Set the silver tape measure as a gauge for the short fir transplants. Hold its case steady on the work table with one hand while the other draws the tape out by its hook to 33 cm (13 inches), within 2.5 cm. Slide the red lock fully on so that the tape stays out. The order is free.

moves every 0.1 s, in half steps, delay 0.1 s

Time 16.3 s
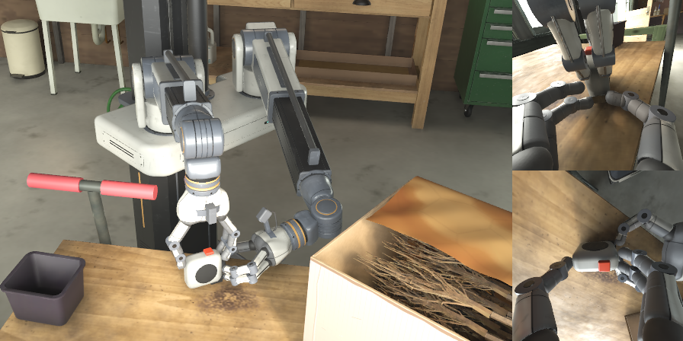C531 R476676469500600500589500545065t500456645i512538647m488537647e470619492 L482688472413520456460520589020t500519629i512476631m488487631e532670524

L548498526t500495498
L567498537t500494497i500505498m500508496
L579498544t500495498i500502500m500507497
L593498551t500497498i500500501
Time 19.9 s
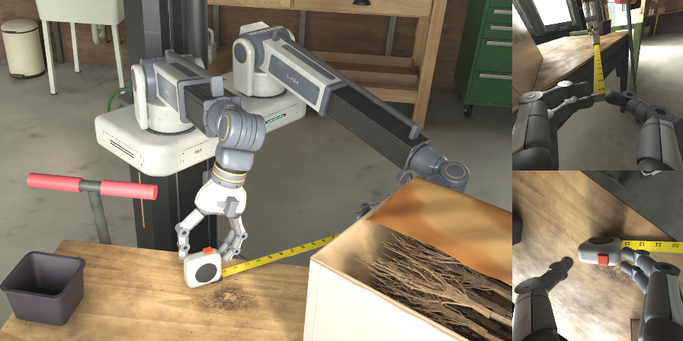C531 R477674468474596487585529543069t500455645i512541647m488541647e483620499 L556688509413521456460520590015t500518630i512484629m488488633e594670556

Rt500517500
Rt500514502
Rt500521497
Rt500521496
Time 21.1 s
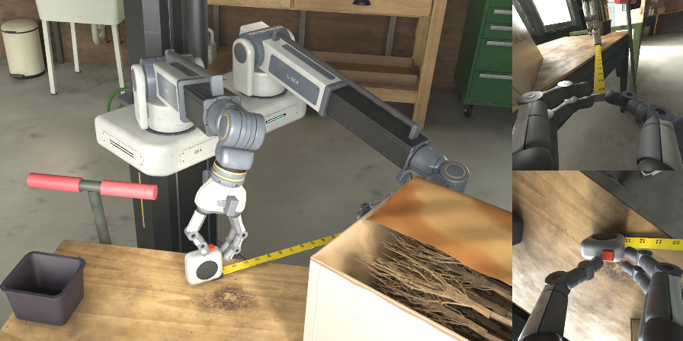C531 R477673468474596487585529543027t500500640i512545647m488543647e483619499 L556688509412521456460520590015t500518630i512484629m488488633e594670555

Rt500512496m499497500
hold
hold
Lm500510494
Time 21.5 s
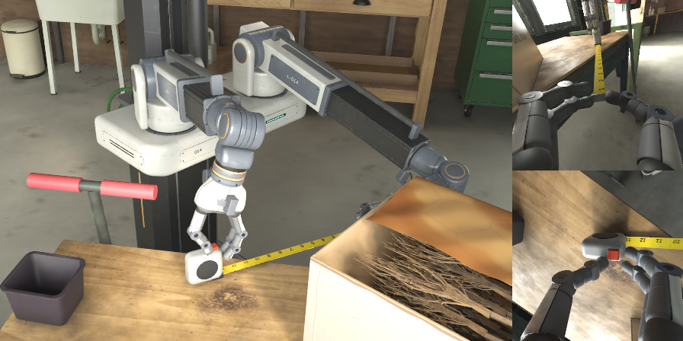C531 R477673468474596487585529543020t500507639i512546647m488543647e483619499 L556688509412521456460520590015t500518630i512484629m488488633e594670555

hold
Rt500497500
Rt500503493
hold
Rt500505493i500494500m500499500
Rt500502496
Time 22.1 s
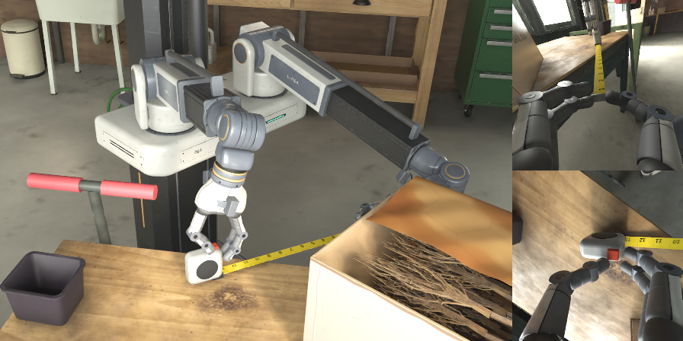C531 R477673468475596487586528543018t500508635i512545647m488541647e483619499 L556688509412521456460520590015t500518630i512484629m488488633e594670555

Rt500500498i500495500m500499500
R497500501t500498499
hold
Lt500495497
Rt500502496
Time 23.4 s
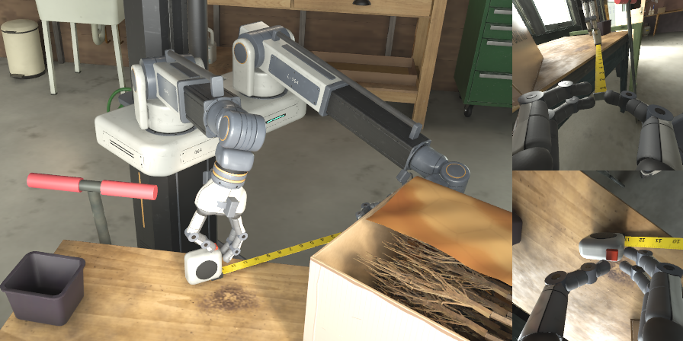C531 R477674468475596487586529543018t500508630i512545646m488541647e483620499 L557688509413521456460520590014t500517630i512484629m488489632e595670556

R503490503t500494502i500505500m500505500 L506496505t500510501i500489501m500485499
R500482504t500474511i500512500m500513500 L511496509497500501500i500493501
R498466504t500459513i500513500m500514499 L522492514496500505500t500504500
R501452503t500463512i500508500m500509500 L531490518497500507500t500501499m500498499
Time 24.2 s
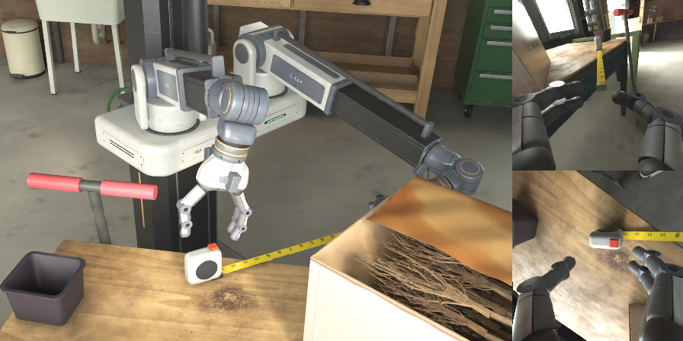C531 R478660468475596487585529543081t500457645i512557647m488553647e484609499 L566684514411514456459520589036t500528630i512474630m488474631e603670559

R499478502t500497500i500493500m500494500 L510488507
Ri500493500
R498496504
Ri500496500
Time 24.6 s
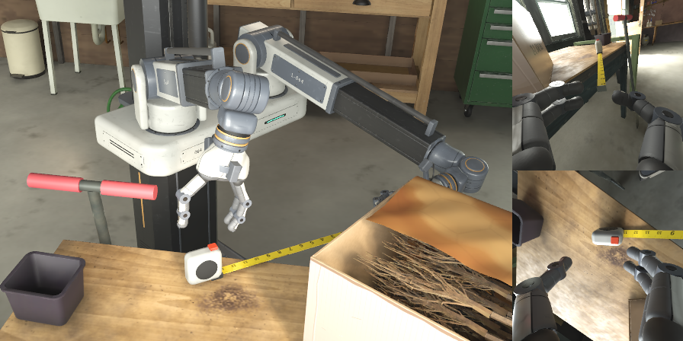C531 R478656468474596487585529543078t500453646i512549647m488547647e484605499 L568683515411513456458520589036t500528630i512474630m488474631e605670561

Ri500498500
hold
hold
L497498501
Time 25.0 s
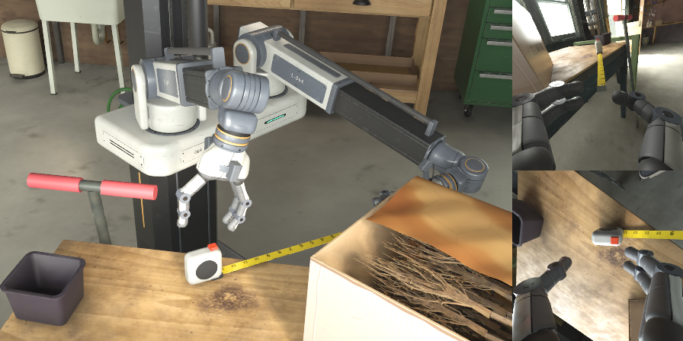C531 R478656469474596487585529543077t500453645i512546647m488546647e485605499 L568683515411512456458520589036t500528630i512474630m488474631e605670561

hold
hold
hold
hold
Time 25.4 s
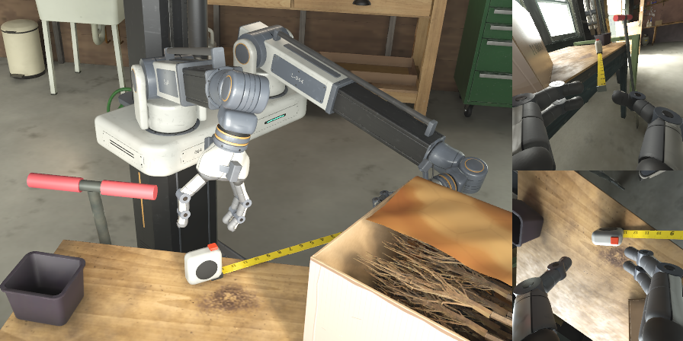C531 R478656469474596487585529543077t500453645i512546647m488546647e485605499 L568683515411512456459520589036t500528630i512474630m488474631e605670560

done
